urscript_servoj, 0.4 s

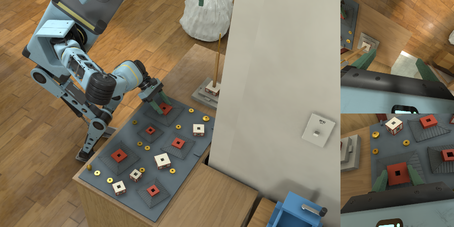R joints 135 44 -126 134 -149 84 120, 507 -236 797, 70 -21 -68, -28 -96 0, 53. L joints 151 21 -84 64 107 -115 48, 566 162 1130, 0 0 -100, 0 100 0, 110. Torso joints 314. Base. Camera 854 -1401 2143, -17 64 -75, 96 29 2
servoj([2.3497, 0.7685, -2.2069, 2.3344, -2.6017, 1.4618, 2.0961]) # right
rq_move(131) # right
servoj([2.6311, 0.3748, -1.4596, 1.1167, 1.8757, -2.0142, 0.8355]) # left
rq_move(0) # left
set_torso([0.314])
set_base([0.000, 0.000, 0.0000])

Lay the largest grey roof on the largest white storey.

servoj([2.4314, 0.7531, -2.1292, 2.3466, -2.4581, 1.4863, 2.0438]) # right
rq_move(152) # right
servoj([2.6196, 0.3821, -1.4624, 1.1301, 1.8747, -2.0052, 0.8392]) # left
set_torso([0.319])
